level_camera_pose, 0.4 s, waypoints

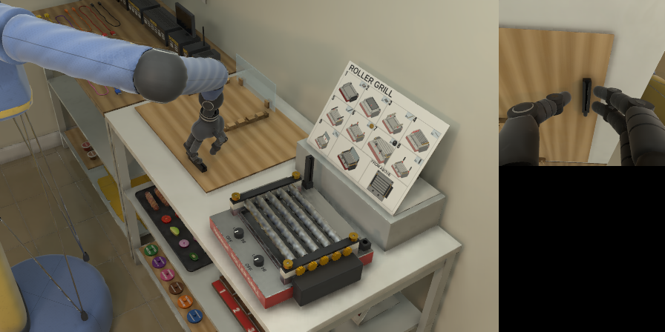R -148 1198 1543, -13 97 21, -85 0 -52, 37, tips 0 -30 177, 15 29 178, -15 29 178. Base. Camera 2160, 0 63 78, 100 0 0
R463800636487597521415500448037t500500500i500500500m500500500 B500500500

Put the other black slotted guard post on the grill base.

R459811636487597519417500444037t500501500
